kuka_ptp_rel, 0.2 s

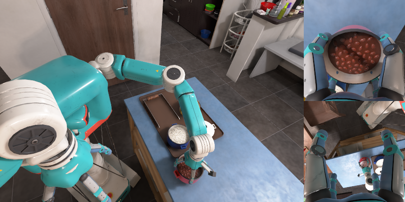R joints 116 44 -60 81 118 -116 -17, 405 -110 1262, 0 0 -100, 0 100 0, 126, tips 0 -73 123, 72 0 123, 0 72 123, -72 0 123. L joints 86 42 -91 67 -79 73 -18, 569 217 877, -1 -1 -100, 51 -86 1, 117, tips 0 66 125, 64 0 123, 0 -64 123, -64 0 123. Torso joints 434. Base. Camera 586 -119 1632, -39 55 -74, 81 59 2

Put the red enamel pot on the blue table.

R: PTP_REL {A1 -0.04, A2 0.08, A3 0.01, A4 0.06, A5 0.01, A6 0.01, A7 -0.02}
L: PTP_REL {A1 -1.50, A2 -1.31, A3 -0.55, A4 -1.19, A5 -1.18, A6 -1.80, A7 0.73}
L: GRIP(101.7)
